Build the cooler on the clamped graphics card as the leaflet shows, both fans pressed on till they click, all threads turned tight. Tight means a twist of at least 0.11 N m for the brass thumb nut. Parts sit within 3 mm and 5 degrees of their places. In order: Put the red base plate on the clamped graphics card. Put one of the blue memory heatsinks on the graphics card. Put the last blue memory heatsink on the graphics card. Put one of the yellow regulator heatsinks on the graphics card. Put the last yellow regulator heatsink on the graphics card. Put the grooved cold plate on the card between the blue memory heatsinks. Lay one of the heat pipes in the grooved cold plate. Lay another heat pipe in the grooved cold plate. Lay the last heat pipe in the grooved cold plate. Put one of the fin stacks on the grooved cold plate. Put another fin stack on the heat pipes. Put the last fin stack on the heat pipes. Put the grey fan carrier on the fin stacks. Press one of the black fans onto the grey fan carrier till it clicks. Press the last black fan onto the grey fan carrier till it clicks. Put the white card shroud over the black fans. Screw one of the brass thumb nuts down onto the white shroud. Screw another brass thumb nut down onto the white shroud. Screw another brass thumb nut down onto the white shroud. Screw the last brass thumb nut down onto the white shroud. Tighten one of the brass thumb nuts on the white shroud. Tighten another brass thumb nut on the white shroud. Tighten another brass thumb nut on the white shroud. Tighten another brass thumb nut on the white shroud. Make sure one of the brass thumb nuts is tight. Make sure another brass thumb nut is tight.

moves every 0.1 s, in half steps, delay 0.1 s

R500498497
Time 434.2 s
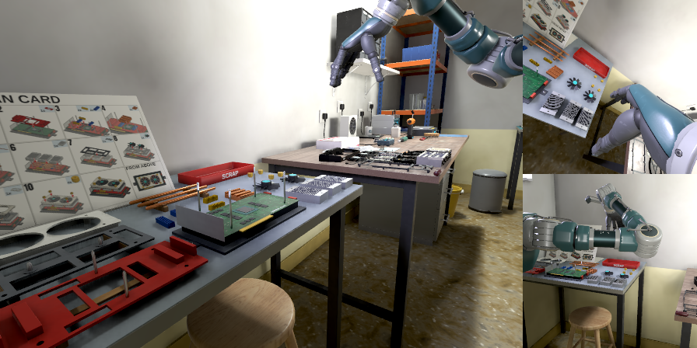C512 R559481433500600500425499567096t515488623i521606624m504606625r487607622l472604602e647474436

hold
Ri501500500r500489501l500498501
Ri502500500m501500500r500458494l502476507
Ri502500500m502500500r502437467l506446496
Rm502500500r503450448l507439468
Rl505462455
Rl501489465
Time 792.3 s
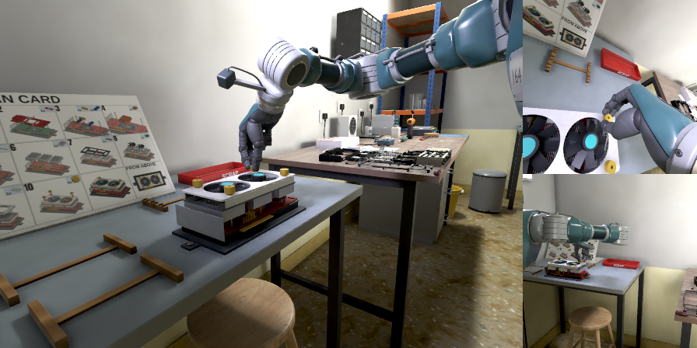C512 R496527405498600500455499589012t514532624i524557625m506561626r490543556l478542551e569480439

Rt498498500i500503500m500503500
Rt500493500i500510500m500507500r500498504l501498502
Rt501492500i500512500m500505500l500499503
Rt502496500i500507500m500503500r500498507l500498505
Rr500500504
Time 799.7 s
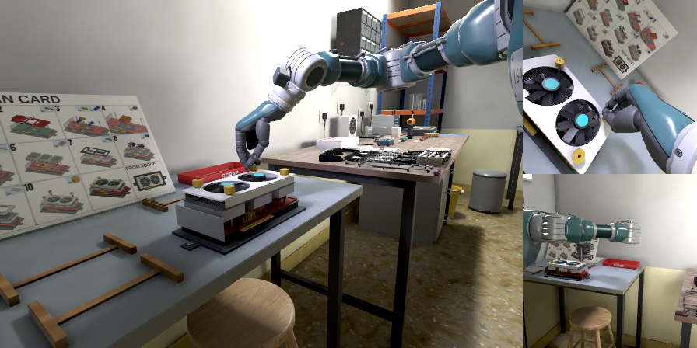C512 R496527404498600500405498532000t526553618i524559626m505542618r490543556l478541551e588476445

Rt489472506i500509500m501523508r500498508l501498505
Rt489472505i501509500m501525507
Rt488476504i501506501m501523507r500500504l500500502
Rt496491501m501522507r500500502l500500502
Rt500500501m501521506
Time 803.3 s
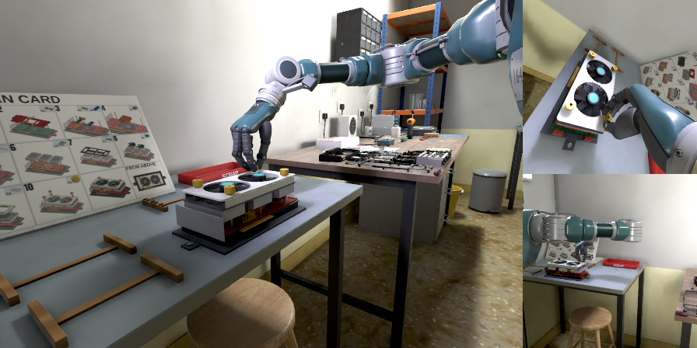C512 R496527405500600499424500435008t512534624i524556625m506559625r490540561l479540555e591473446

R499498498501512502500m499485493r500501497l500501498
R499498498501530502500t508528488m498486493l500501498
R498498501501548502500t505527489i498489496r500501498
R497498500500562500500t505526489r500501499l500501499
R497496500500570500500m500487494l500501499
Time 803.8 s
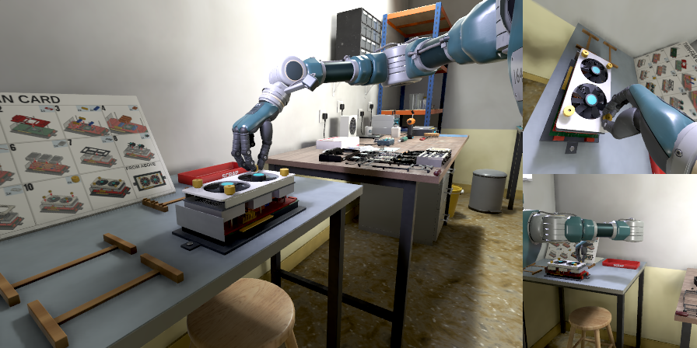C512 R496527405499600499411499454007t514535624i523556625m505558625r490541557l478541552e593472446

R497496500503572500500r500501499
R497496500501558502500
R498496501501532502500t510524491i498492497m499487494r499501499
Rt512522492i499495498r499502499
Rt513521493i499496498m500488495
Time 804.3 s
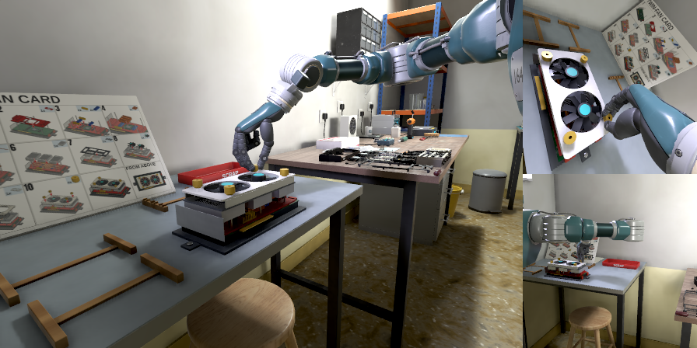C512 R496527404499600499400499496006t509535624i523553625m505560626r490542556l478542551e593472446

Rt513519493m500489495r500501500
R497496503502506499500t513518494i499497498
R498498501502530499500t513517494m499490495
R498496501502550499500t513519493i498495498m500489494e480498499
R498496501501542502500t512522492i497493498m500488494
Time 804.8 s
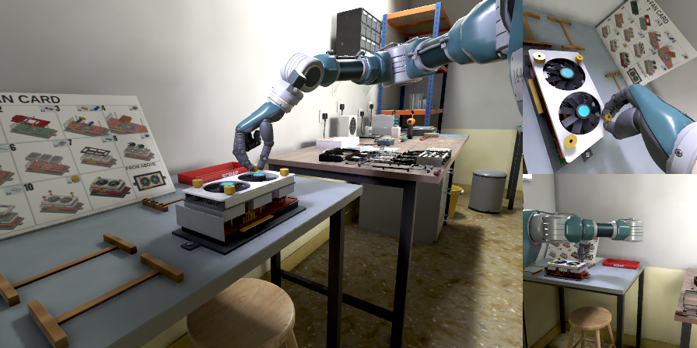C512 R496527404499600499401499512006t517536624i524554624m506560626r490543556l478542551e591473446

Rt505525490i497492497m500484492
R501498504502506499500t498521490i498492496m499483491
Rt496519491i498490495
Rt496518492i499491496
R502498499500500500500t496520491m500486493
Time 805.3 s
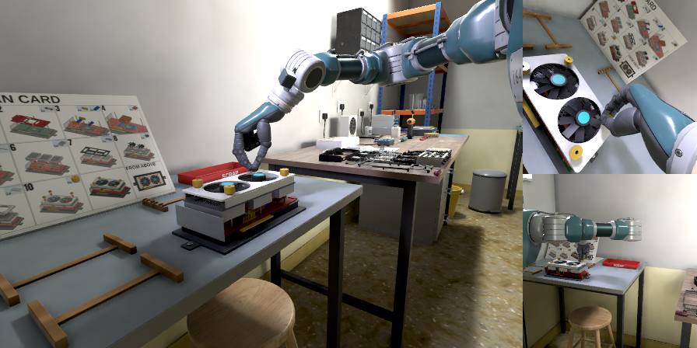C512 R496527404499600499402499520000t523541622i523552624m505559625r490543556l478542551e590473446

hold
hold
Rm498485493
hold
R500498497500500500500
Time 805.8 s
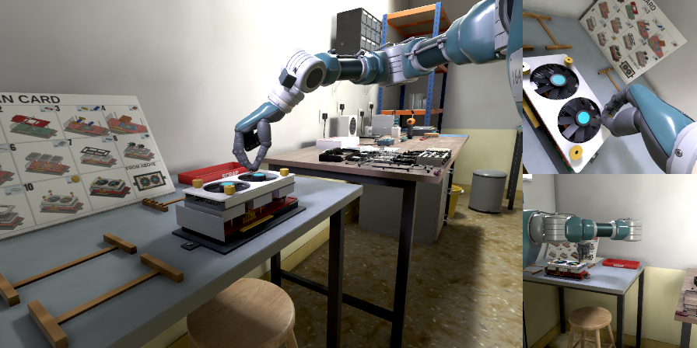C512 R496527404498600499402498520000t522541622i524552624m505559625r490543556l478542551e590473446

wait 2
Rt496519491
Rt497515493i498494498m501488495
Rt498505497i499499499m501495498
Rt500498500i500502500m499500500
Rt500498499i501503500m499501499
Rt499498500i501503501m499502500
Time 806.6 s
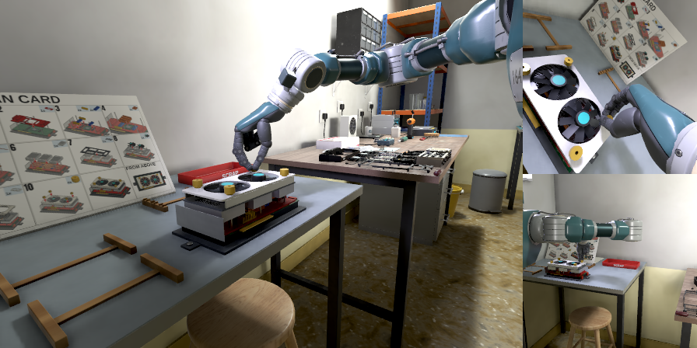C512 R496527404498600498402498520003t523539622i523554624m504560626r490543556l478542551e590473446

Rt499498500i501503500m500502499
Rt498495501i500506501m500505500r500499501l500500501
Rt495488502i500511501m501508500r500498503l501498503
Rt494488502i500510501m501505500r500497504l500499503
Rt495493501i500507500r500498506l501498505
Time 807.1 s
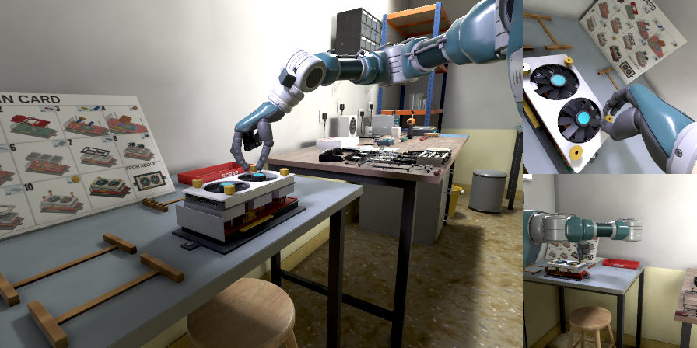C512 R496527404498600498402499520023t518528624i524565625m505567625r490541559l478540554e590473446

Rm501500500r500500504
Rr500500503l500500503
R502498499t499500500r500500502l500500502
R503486500503502497500r500500502
R504472505503500497500r500500502l501500501
R507470502502490499500r500500502l501500501
